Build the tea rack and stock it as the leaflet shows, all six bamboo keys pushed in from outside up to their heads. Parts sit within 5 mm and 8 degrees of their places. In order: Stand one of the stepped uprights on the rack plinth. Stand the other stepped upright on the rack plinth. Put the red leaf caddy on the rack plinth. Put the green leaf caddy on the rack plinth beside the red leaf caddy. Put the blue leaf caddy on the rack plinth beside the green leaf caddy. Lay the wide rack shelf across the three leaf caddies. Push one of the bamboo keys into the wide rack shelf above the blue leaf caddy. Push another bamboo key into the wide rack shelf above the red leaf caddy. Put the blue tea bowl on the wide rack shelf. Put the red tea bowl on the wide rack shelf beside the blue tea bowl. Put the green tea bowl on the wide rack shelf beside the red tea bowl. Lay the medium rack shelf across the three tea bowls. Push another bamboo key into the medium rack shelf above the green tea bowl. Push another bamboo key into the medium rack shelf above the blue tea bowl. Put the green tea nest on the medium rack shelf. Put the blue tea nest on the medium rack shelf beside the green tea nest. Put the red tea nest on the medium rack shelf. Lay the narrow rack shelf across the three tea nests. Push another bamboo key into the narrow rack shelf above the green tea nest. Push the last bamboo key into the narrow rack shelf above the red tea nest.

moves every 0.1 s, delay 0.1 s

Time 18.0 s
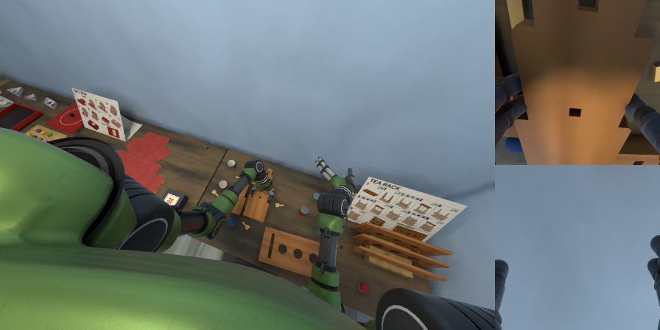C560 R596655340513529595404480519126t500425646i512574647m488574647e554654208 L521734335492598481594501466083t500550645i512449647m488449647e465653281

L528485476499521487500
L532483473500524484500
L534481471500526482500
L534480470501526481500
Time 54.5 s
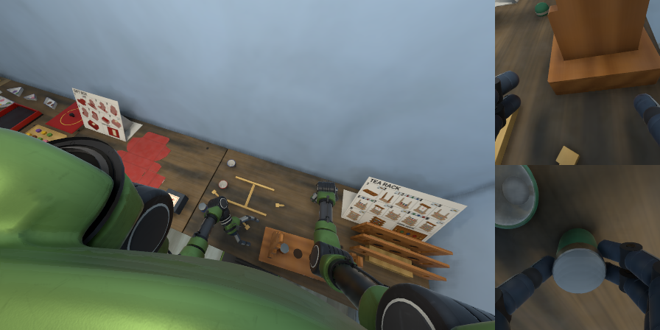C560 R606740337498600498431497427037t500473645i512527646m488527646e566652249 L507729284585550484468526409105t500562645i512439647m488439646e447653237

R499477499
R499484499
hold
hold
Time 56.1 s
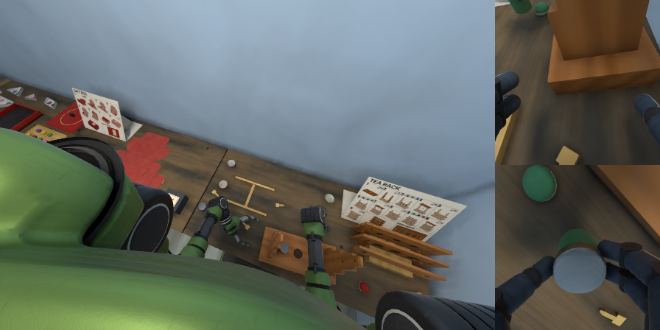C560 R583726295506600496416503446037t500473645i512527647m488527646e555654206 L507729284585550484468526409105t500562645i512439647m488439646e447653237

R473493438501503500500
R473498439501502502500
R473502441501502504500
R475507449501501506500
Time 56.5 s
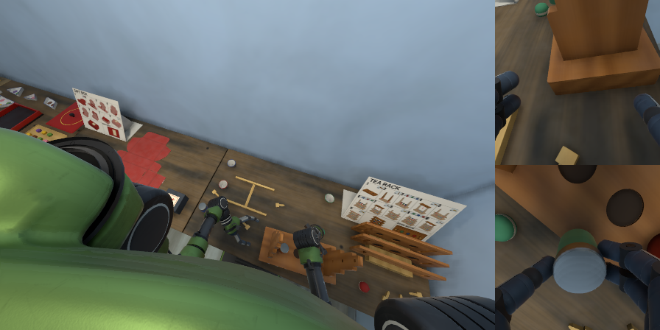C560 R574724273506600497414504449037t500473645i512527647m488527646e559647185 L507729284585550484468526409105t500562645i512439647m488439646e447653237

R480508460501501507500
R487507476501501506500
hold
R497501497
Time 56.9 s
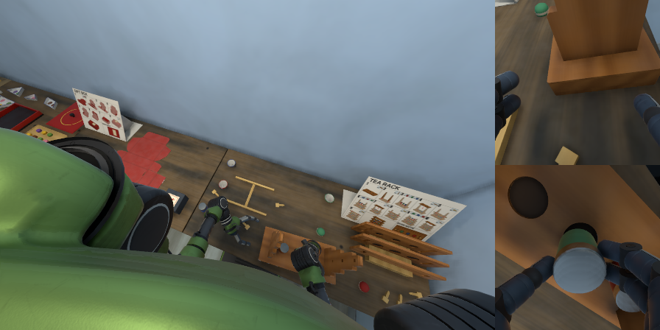C560 R567726261499600499413499450037t500473645i512527647m488527646e568640174 L507729285585550484468526409105t500562645i512439647m488439646e447653238

hold
hold
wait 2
R500500501
hold
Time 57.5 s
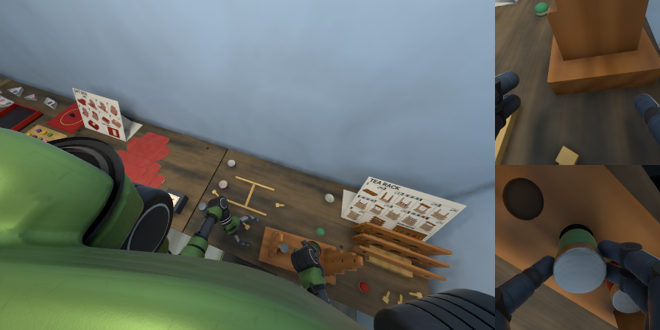C560 R567726260498600499413498450037t500473645i512527647m488527646e569639173 L507729284585550484468526409105t500562645i512439647m488439646e447653237

hold
hold
R499505500
R499510500
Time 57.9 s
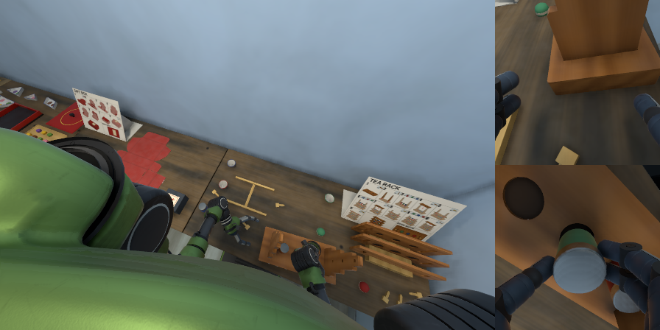C560 R567726260498600499413498450037t500473645i512527647m488527646e568639173 L507729284585550484468526409105t500562645i512439647m488439646e447653237

R500512500
R500511500
R500509500
R500508499
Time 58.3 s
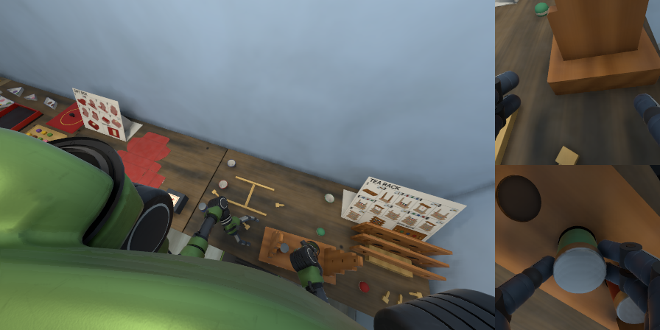C560 R567730260498600499413498450037t500473645i512527647m488527646e568640175 L507729284585550484468526409105t500562645i512439647m488439646e447653237

R500506500
hold
hold
Rt500507499i500493498
hold
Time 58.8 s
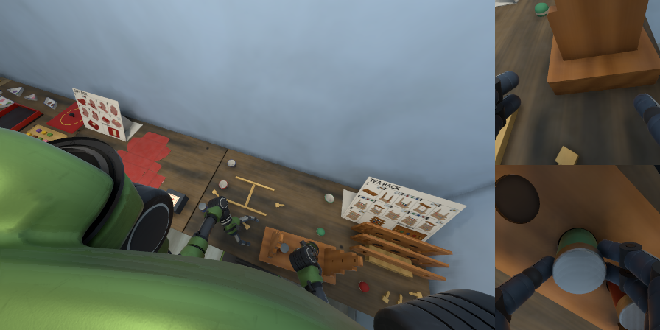C560 R567732261498600499413498450037t500473645i512526646m488527646e568641175 L507729284585550484468526409105t500562645i512439647m488439646e447653238

Rt500506499i500495498m500495499 L499500501501501501500t500494500i500504500m500505500
Rt500502500i500499500m500499500 L492501507507507503500t500486500i500512500m500513500
R500499499t500499500i500501500m500501500 L483503513513514505500i500512500
R499485499t500498500i500502501m500502500 L473503522519521508500t500487500i500512500m500513500
R500471500499501500500t500497500i500504500m500503500 L464504527522526511500t500494500i500505500m500506500
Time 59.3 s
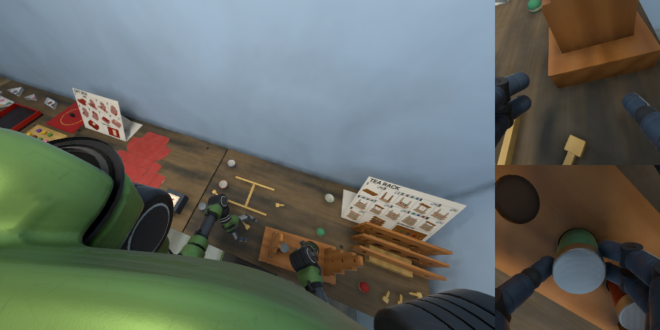C560 R567732260498600499413498450039t500471645i512527646m488528646e568641175 L503730287581555481458533416082t500550645i512450647m488450646e448653238

R503464503495506500500t500496500i500505500m500504500 L455502531523528514500t500495500i500505500m500505500
R509468506490512499500t500493500i500508500m500507500 L448501533522527516500t500499500i500501500m500501500
R524475514485519494500 L444499533518522518500t500493500i500505500m500505500
R539481521481523488500 L442498533514517520500t500499500i500503500m500503500
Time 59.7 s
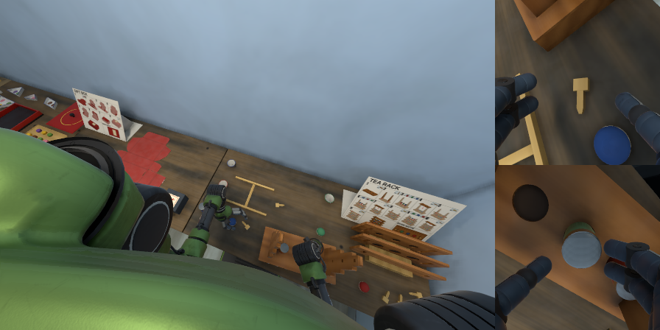C560 R569721262499600492409496458050t500466645i512534647m488533646e566641175 L487731298563573474429543445071t500544645i512455647m488456646e449654242

R552483526481525484500t500498500 L441497531511510522500t500494500i500505500m500505500
R557482528483525483500 L440496530509505524500t500502500i500501500m500501500
R560481526486525482500 L439494528508499525500
R561480524488524482500 L439492525508495525500m500499500
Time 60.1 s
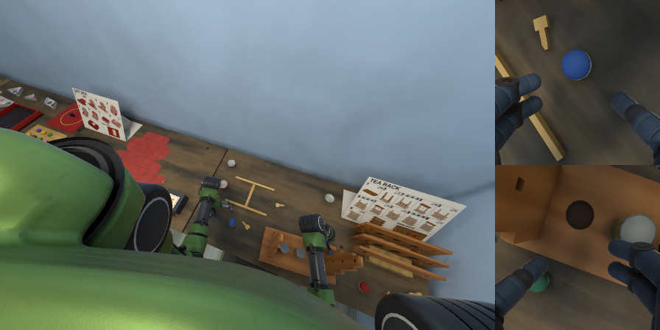C560 R587714269510595470401506487056t500463645i512536647m488536646e556651195 L466730308539589479414528458064t500541645i512459647m488460646e452654243

R561479522490524482500 L439491523509492525500
R561478521492524483500 L440492521510490524500
R562477519493524484500 L447494517512490521500
R563477518495524485500 L457496513512492517500
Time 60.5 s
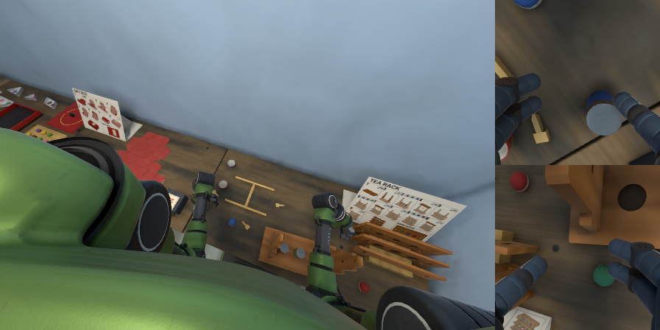C560 R608707277517588456404526514056t500463645i512536647m488536646e556656219 L444728316514599491413508452067t500543645i512458647m488459646e454655245

R563476515497524486500 L473497507509495511500
R564476513499523487500
R564477509501523489500
R565478507503522490500
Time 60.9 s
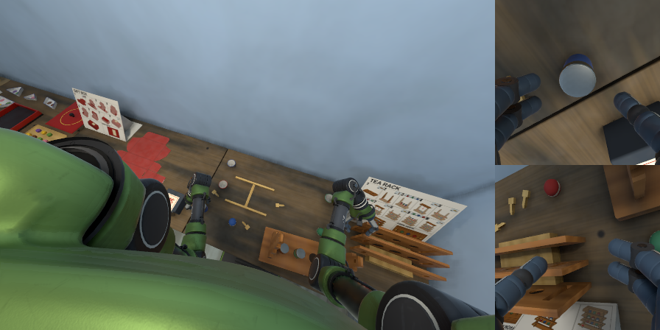C560 R630699283516584448418541540056t500463645i512536647m488536646e565655240 L434727319502600501415502447067t500543645i512458647m488459646e455654244

R566480502507523490500
R566481498510523490500
R566484492515524490500
R565486487518525490500
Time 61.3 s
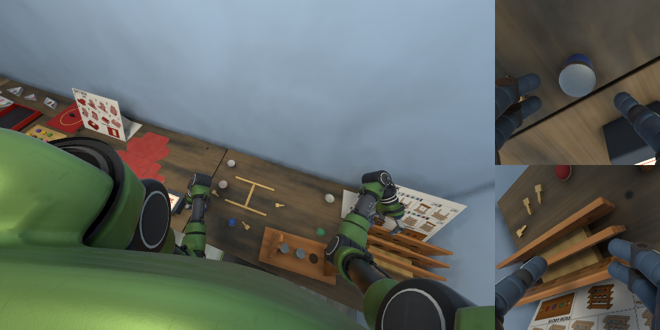C560 R653692284511587451437544564056t500463645i512536647m488536646e580649254 L434727319502600501415502447067t500543645i512458647m488459646e454654243

R565489482521526489500
R564490479523526489500
R562491477525527488500
R559491476525528487500
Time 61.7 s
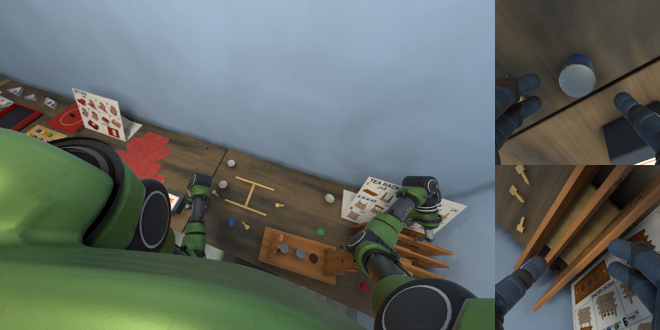C560 R676689279510595472467530590056t500463645i512536647m488536646e595642257 L434727319502600501415502447067t500543645i512458647m488459646e454654243

R556491475525528487500
R553492476525526487500
R545492479522523489500
R534494483518519491500
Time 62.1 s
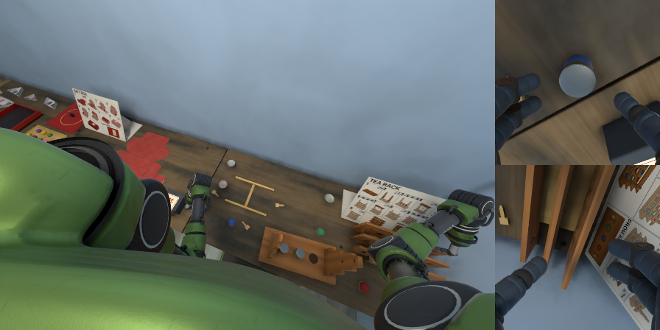C560 R696687271519598497502503600056t500463645i512536647m488536646e608637252 L434727319502600501415502447067t500543645i512458647m488459646e454654243

R520495489511512495500
hold
hold
hold
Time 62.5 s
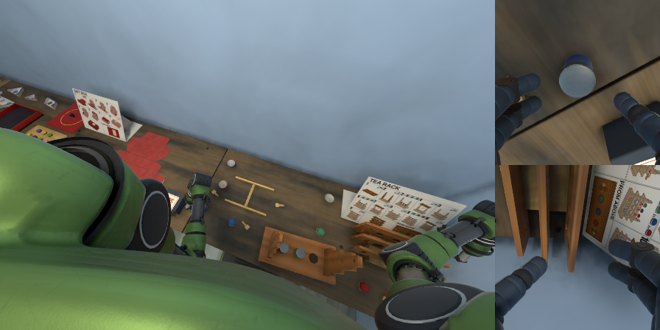C560 R704686268525597507516489598056t500463645i512536647m488536646e613634249 L434727319502600501415502447067t500543645i512458647m488459646e454654244

hold
hold
L498500499
R498498499
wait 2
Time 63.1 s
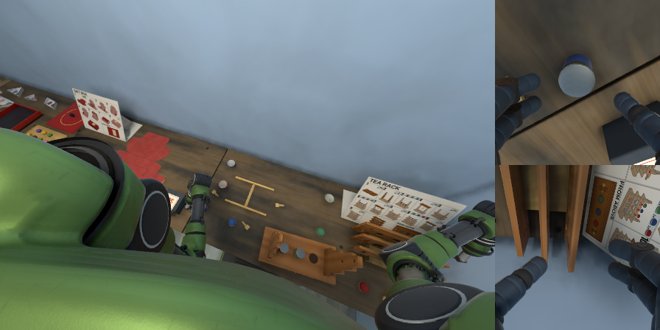C560 R704685268525597507515489598056t500463645i512536647m488536646e613634249 L434727319502600501415502447067t500543645i512458647m488459646e454654244

hold
L498511500
L498521500
L499528501
L499528500
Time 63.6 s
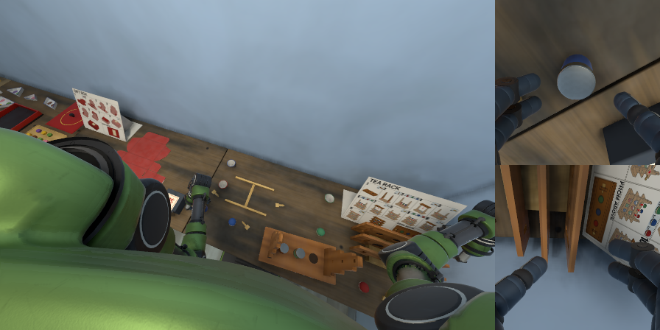C560 R704685268525597507515489598056t500463645i512536647m488536646e613634249 L433730319502600501415502447067t500543645i512458647m488459646e454654244

L499525500
L499521500
L499513500
L499506499
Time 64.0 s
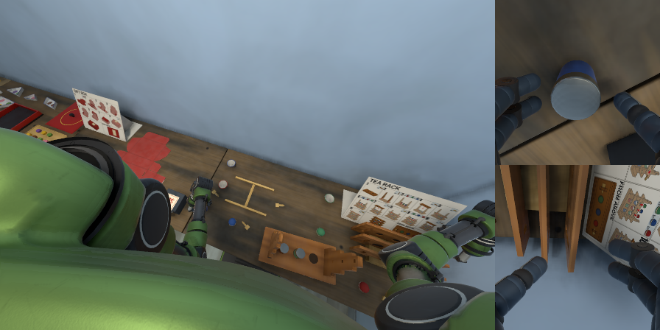C560 R704685268525597507515489598056t500463645i512536647m488536646e613634249 L433739320502600501415502447067t500543645i512458647m488459646e454655247

hold
hold
Lt500496500i500504500m500504500
Lt500495500i500505500m500505500
Lt500495500i500505500m500505500
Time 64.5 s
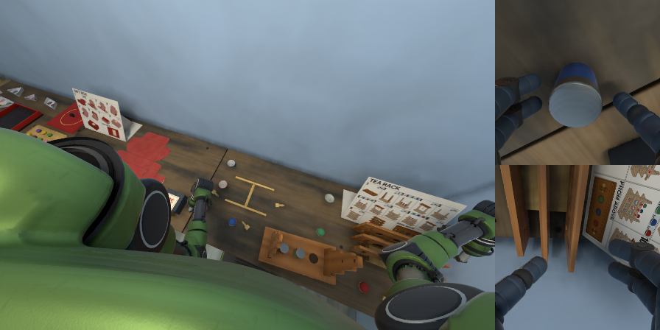C560 R704685268525597507515489598056t500463645i512536647m488536646e613634249 L433741320502600501415502447064t500541645i512460647m488461646e454655248

Lt500495500i500505500m500505500
Lt500495500i500505500m500505500
Lt500495500i500505500m500505500
Lt500495500i500505500m500505500
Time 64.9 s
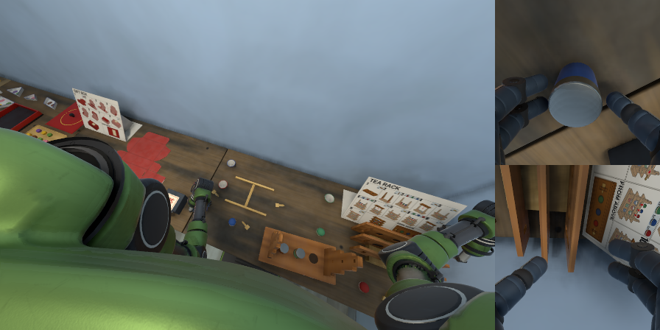C560 R704685268525597507515489598056t500463645i512536647m488536646e613634249 L433741320502600501415502447052t500535645i512466647m488466646e454655248

Lt500495500i500505500m500505500
Lt500495500i500505500m500505500
Lt500496500i500505500m500505500
Lt500496500i500505500m500505500
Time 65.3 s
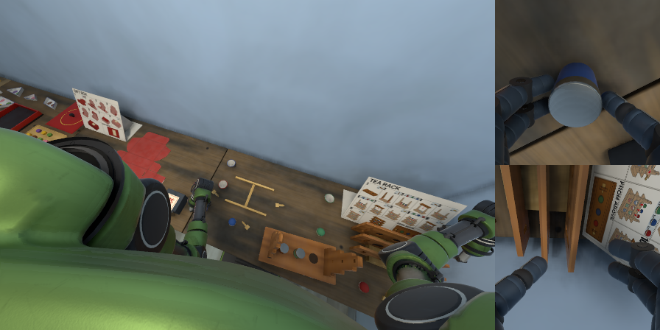C560 R704685268525597507515489598056t500463645i512536647m488536646e613634249 L433741319502600501415502447041t500529645i512471647m488472646e454655248

Lt500501500i500505500m500500501
Lt500497499i500502499m500502499
Lt500494499i500504499m500504499
L499499499t500491498m500505498
L499491500t500494499m500504499
L499483500t500494499i500505499m500505499
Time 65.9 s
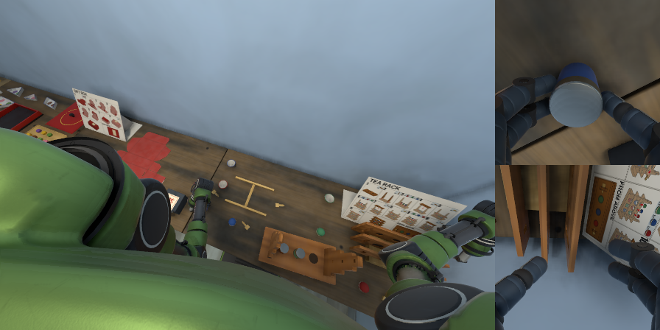C560 R704685268525597507515489598056t500463645i512536647m488536646e613634249 L433741319502600501415502447037t500528645i512473647m488473646e454655247

L499478500
L499478499
L499485499
L499492499t500493499i500506499
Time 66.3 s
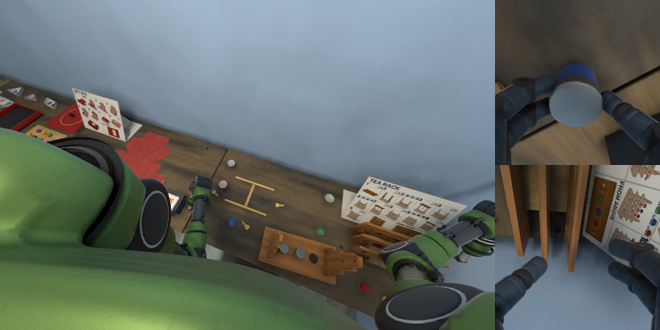C560 R704685268525597507515489598056t500463645i512536647m488536646e613634249 L434733320502600501415502447037t500528645i512473647m488474646e454655245

Lt500493498
hold
Lm500506499
L501499500500501500500i500507498
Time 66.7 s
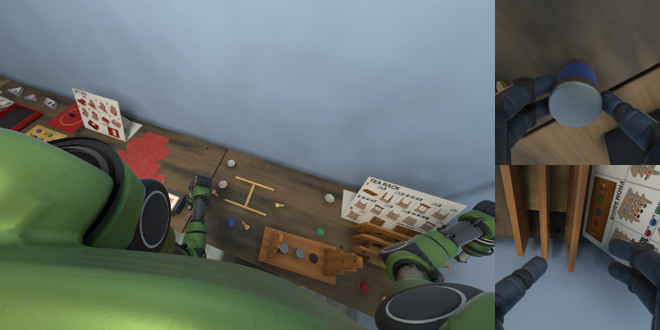C560 R704685268525597507515489598056t500463645i512536647m488536646e613634249 L434732319502600501415502447037t500527645i512473647m488473647e454655245

L514496499497508498500
L530491499494517496500t500493498
L546487498492525495500t500492498
L556484497491530494500
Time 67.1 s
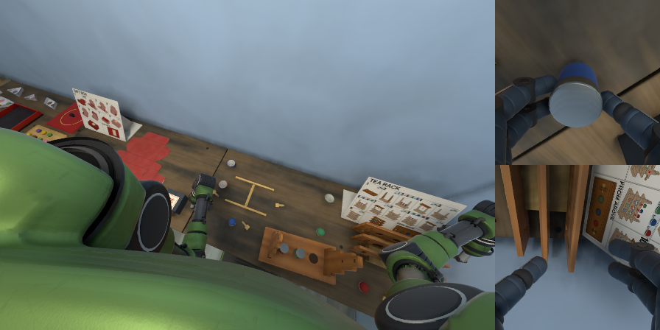C560 R704685268525597507515489598056t500463645i512536647m488536646e613634249 L440730319504600496409502458037t500527645i512473647m488474647e453655245

L561482496491533493500
L562481495491535492500
L562480494492535492500
L563479493494535493500
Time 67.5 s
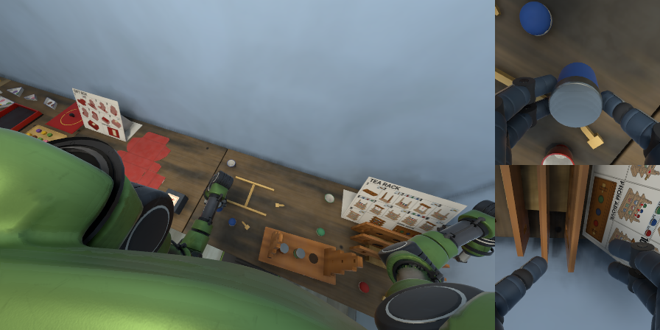C560 R704685268525597507515489598056t500463645i512536647m488536646e613634249 L462724318507598483400506496037t500527645i512473647m488474647e448655246

L563479492495535493500
L562478490497535493500
L562478489498534493500
L562477487499533494500
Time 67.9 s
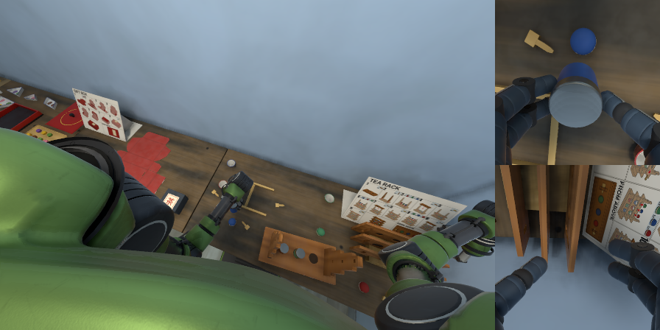C560 R704685268525597507515489598056t500463645i512536647m488536646e613634249 L484717315505597476408514537037t500527645i512473647m488474647e446655252

L561477485500532495500
L561477484501531495500
L560477482502529495500
L560476480502528496500
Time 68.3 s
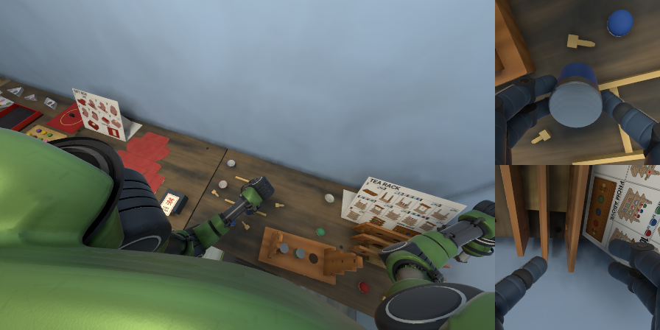C560 R703685268525597507515489598056t500463645i512536647m488536646e612634249 L505709310500597475430517569037t500527645i512473647m488474647e449656258

L559476478503527496500
L559477476505526496500
L558479473506525496500
L557480470506524497500
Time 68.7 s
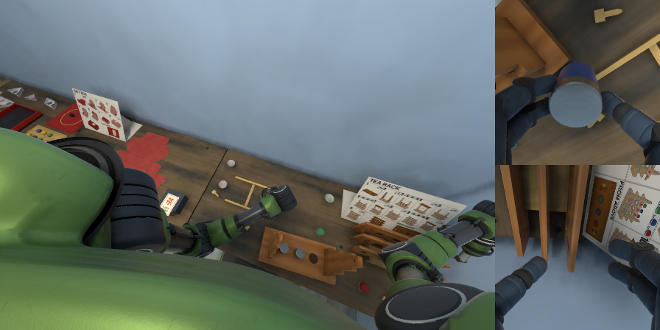C560 R703685268525597507515489598056t500463645i512536647m488536646e612634248 L526701303496598481457515589037t500527645i512473647m488474647e456656263

L555482466507524497500
L554485463508525497500
L552490460508525497500
L551495458509525498500
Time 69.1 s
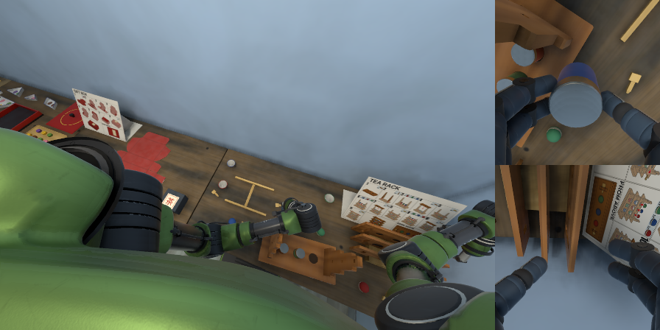C560 R703685268525597507515489598056t500463645i512536647m488536646e612634248 L546695292494599492486507599037t500527645i512473647m488474647e467655264

L550502456509525498500
L548508456508524498500
L545517457507523498500
L542526459505521498500
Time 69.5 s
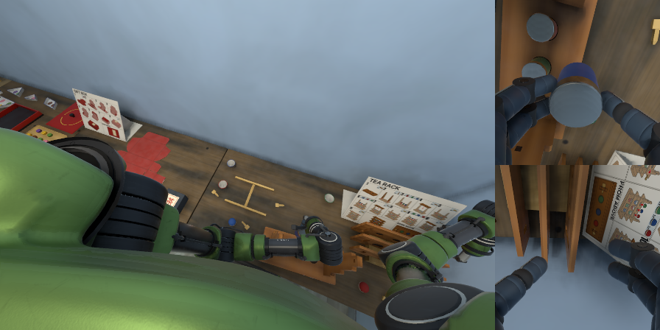C560 R703685268525597507515489598056t500463645i512536647m488536646e612634249 L564697277495600504516497599037t500527645i512473647m488474647e477653261

L539535461502519499500
L535541465499518499500
L529547468496516499500
L523550471493513498500
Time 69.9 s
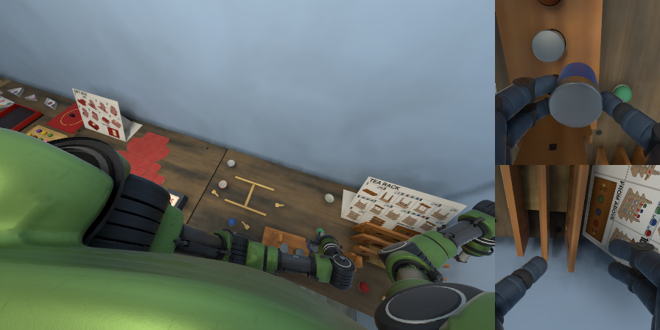C560 R703685268525597507515489598056t500463645i512536647m488536646e612635249 L579709264496600508539494592037t500527645i512473647m488474647e487649256

L516546476492510498500
L510538481492507498500
L504524489
L501511495497502499500
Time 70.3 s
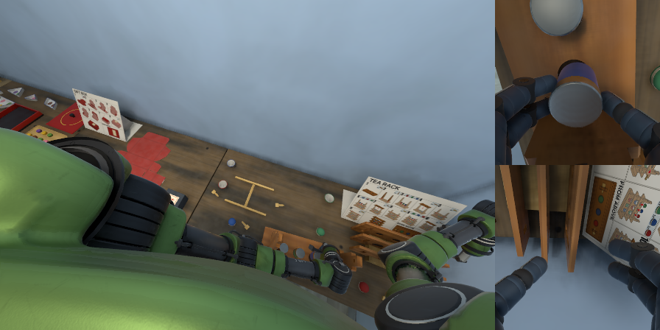C560 R703685268525597507515489598056t500463645i512536647m488536646e612635249 L585725256498600500550501587037t500527645i512473647m488474647e494646254

hold
hold
hold
hold
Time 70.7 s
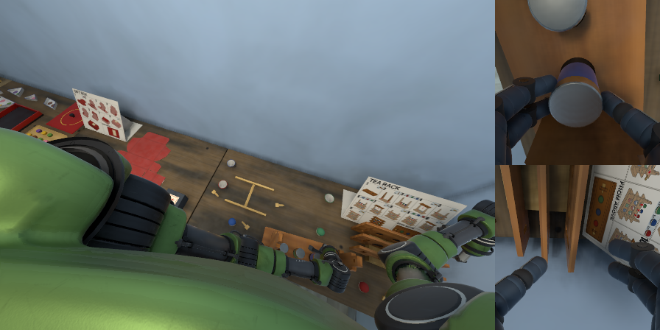C560 R703685268525597507515489598056t500463645i512536647m488536646e612635249 L585726255499600499551502586037t500527645i512473647m488474647e495645254

L499504500
L499509500
L499512499
L499511499
L499509499
